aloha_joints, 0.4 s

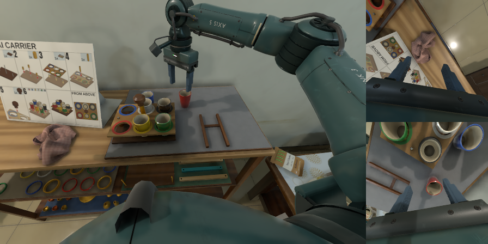R joints 102 24 -91 72 -81 96 -75, 547 -121 947, 0 1 -100, 83 56 1, 70. L joints 103 66 -72 95 -82 111 -119, 444 367 1036, 12 -6 -99, -48 87 -11, 70. Torso joints 282. Base. Head -14 46. Camera 107 -20 1211, 67 -17 -72, -25 -97 0
[1.798, 1.151, -1.260, 1.667, -1.425, 1.942, -2.069, 0.64, 1.775, 0.414, -1.585, 1.259, -1.405, 1.680, -1.308, 0.64, 0.282, 0.000, 0.000, 0.000, -0.249, 0.801]

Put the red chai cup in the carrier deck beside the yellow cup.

[1.798, 1.151, -1.260, 1.667, -1.425, 1.942, -2.069, 0.64, 1.705, 0.400, -1.618, 1.121, -1.465, 1.620, -1.442, 0.64, 0.282, 0.000, 0.000, 0.000, -0.247, 0.801]
